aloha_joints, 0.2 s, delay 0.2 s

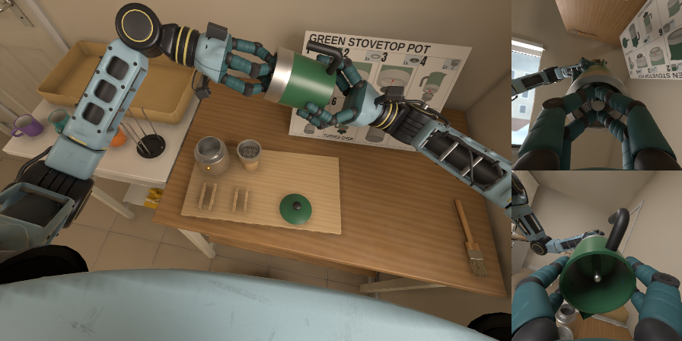R joints 47 47 -69 87 1 59 130, 483 -48 335, 2 96 29, 92 -13 37, 73, tips 20 -44 131, 19 45 131, -19 46 131, -19 -44 131. L joints 33 30 -22 103 102 -73 -129, 481 32 358, 2 -96 -29, 98 8 -20, 0, tips 19 4 129, 19 -7 129, -19 -5 129, -19 6 129. Torso joints 843. Base. Head 8 62. Camera 118 8 674, 46 7 -88, 14 -99 0
[0.572, 0.518, -0.390, 1.790, 1.777, -1.279, -2.258, 0.00, 0.019, 0.004, 0.129, 0.019, -0.007, 0.129, -0.019, -0.005, 0.129, -0.019, 0.006, 0.129, 0.827, 0.822, -1.196, 1.524, 0.026, 1.023, 2.271, 0.65, 0.020, -0.044, 0.131, 0.019, 0.045, 0.131, -0.019, 0.046, 0.131, -0.019, -0.044, 0.131, 0.843, 0.000, 0.000, 0.000, 0.140, 1.082]

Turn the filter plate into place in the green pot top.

[0.554, 0.581, -0.335, 1.801, 1.828, -1.322, -2.193, 0.00, 0.018, -0.020, 0.112, 0.019, 0.029, 0.100, -0.019, 0.031, 0.099, -0.019, -0.031, 0.099, 0.830, 0.815, -1.197, 1.534, 0.026, 1.007, 2.274, 0.52, 0.019, -0.012, 0.125, 0.019, -0.004, 0.117, -0.019, -0.004, 0.117, -0.019, 0.005, 0.116, 0.843, 0.000, 0.000, 0.000, 0.140, 1.081]
